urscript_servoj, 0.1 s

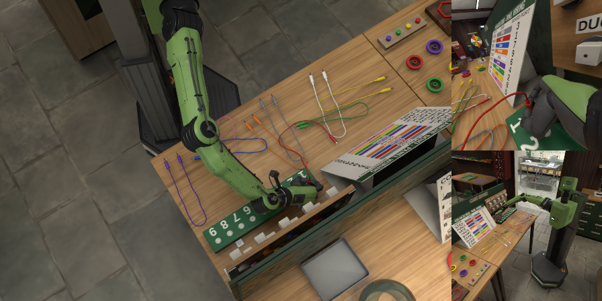R joints -36 84 53 49 134, 395 -618 857, 34 62 -70, 88 -47 2, 0, tips 18 37 105, 19 57 107, 6 45 63, -10 43 56. Torso joints 623. Base. Camera 135 -1114 2512, 0 36 -93, 99 -15 -6
servoj([-0.6231, 1.4649, 0.9252, 0.8617, 2.3381])
rq_move(255)
set_thumb([0.018, 0.037, 0.105])
set_index([0.019, 0.057, 0.107])
set_middle([0.006, 0.045, 0.063])
set_ring([-0.010, 0.043, 0.056])
set_torso([0.623])
set_base([0.000, 0.000, 0.0000])

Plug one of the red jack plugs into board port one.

servoj([-0.6289, 1.4607, 0.9332, 0.8399, 2.3454])
set_thumb([0.020, 0.054, 0.094])
set_index([0.023, 0.039, 0.095])
set_base([0.000, 0.000, -0.0006])
